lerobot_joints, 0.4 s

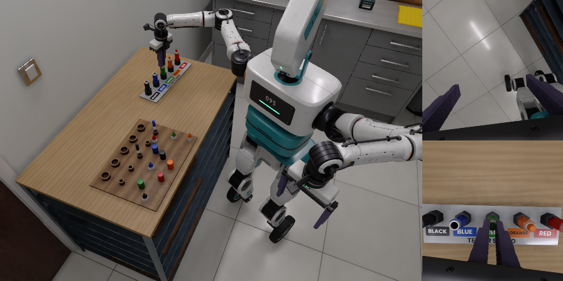R joints 82 123 -85 87 -90 84 -139, 138 -733 109, 3 -11 -99, -97 -23 0, 11. L joints -17 130 35 103 130 -93 32, 388 328 307, 0 0 -100, 0 -100 0, 128. Torso joints 381. Base. Camera 865 448 1129, -43 -46 -78, -74 67 1
{"right_j1.pos": 82.0, "right_j2.pos": 123.0, "right_j3.pos": -84.7, "right_j4.pos": 86.8, "right_j5.pos": -89.9, "right_j6.pos": 83.8, "right_j7.pos": -139.3, "right_grip.pos": 9, "left_j1.pos": -17.0, "left_j2.pos": 129.7, "left_j3.pos": 35.4, "left_j4.pos": 102.7, "left_j5.pos": 129.6, "left_j6.pos": -92.8, "left_j7.pos": 32.1, "left_grip.pos": 100, "t1.pos": 381.4, "forward.pos": 0.0, "left.pos": 0.0, "turn_left.pos": 0.0}

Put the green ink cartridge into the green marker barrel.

{"right_j1.pos": 81.9, "right_j2.pos": 123.0, "right_j3.pos": -84.4, "right_j4.pos": 86.5, "right_j5.pos": -89.4, "right_j6.pos": 84.1, "right_j7.pos": -139.5, "right_grip.pos": 19, "left_j1.pos": -17.0, "left_j2.pos": 129.7, "left_j3.pos": 35.5, "left_j4.pos": 102.6, "left_j5.pos": 129.7, "left_j6.pos": -92.9, "left_j7.pos": 32.0, "left_grip.pos": 100, "t1.pos": 381.4, "forward.pos": 0.0, "left.pos": -0.1, "turn_left.pos": 0.0}
